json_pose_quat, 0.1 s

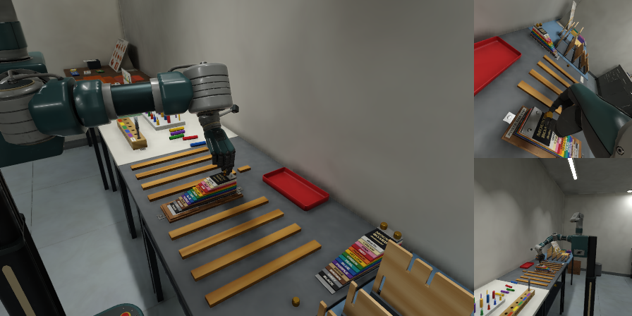R 523 -96 113, -1 -1 -100, -2 -100 1, 4, tips 15 33 124, 16 60 125, 7 45 63, -10 42 56, -22 42 51. Base. Camera 119 -808 598, 47 74 -47, 85 -53 0
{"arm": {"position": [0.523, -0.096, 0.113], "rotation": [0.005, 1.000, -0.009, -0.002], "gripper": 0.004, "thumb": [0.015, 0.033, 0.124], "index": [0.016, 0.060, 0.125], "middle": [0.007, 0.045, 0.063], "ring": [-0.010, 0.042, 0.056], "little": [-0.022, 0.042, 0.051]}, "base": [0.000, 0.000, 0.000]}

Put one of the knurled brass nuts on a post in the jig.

{"arm": {"position": [0.531, -0.096, 0.111], "gripper": 0.000, "thumb": [0.016, 0.040, 0.122], "index": [0.017, 0.053, 0.123], "ring": [-0.010, 0.041, 0.057]}}
